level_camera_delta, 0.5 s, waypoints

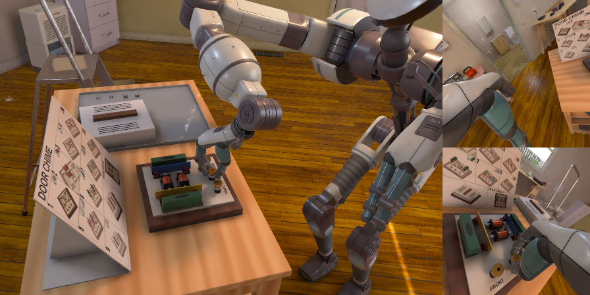R 6 668 842, 0 100 1, -82 -1 57, 13, tips 21 41 153, 34 74 154, 9 75 154. L 324 437 494, 0 100 0, 72 0 70, 119, tips 22 14 152, 30 -130 154, 6 -130 154. Base. Camera 732, 3 57 82, 100 -5 0

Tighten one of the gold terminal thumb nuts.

R500499500501500500504t500499500i500503500m500502501 L500500499
